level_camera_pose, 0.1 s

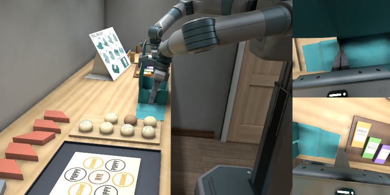R 81 454 1510, 7 100 7, -2 -7 100, 0. L 49 472 1124, -21 98 2, 7 0 100, 2. Base. Camera 489, 2 37 93, 100 -5 0
R520614627507600507498493600000 L512618531479598502507500600002 B500500500

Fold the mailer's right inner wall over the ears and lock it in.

R520616627507600507498493600000 L513622531479598502507500600000
